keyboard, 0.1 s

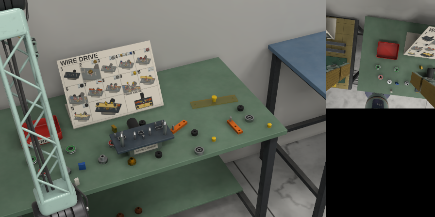R -596 915 1431, 0 100 0, 93 0 36, 176. Base. Camera 1298, -2 61 79, 100 4 0

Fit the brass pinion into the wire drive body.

> d8 f3 s2
